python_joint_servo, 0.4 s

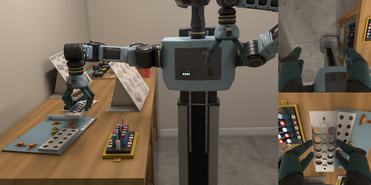R joints 77 102 -66 115 -84 98 -79, 340 -468 1020, 0 -1 -100, 6 -100 1, 53, tips 19 -35 131, 19 34 131, -19 34 131, -19 -35 131. L joints 136 40 -92 115 -46 99 -11, 308 101 1187, 0 0 -100, 0 -100 0, 112, tips 19 66 131, 19 -66 131, -19 -66 131, -19 66 131. Torso joints 687. Base. Camera 1398 17 1390, -94 -21 -28, -20 98 -5
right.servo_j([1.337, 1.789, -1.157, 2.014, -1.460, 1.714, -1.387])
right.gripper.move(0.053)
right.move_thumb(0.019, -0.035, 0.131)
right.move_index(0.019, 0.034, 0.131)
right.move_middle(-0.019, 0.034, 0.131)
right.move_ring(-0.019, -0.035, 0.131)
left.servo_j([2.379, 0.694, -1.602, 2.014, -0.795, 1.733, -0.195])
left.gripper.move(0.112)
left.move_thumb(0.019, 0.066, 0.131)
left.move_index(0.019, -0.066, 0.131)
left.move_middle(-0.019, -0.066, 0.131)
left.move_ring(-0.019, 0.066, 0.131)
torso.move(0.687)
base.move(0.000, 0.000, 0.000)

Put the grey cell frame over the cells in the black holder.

right.servo_j([1.314, 1.535, -1.095, 2.196, -1.450, 1.754, -0.997])
right.gripper.move(0.038)
right.move_thumb(0.019, -0.013, 0.126)
right.move_index(0.019, 0.001, 0.120)
right.move_middle(-0.019, 0.001, 0.120)
right.move_ring(-0.019, -0.002, 0.121)
left.servo_j([2.379, 0.694, -1.602, 2.014, -0.795, 1.732, -0.195])
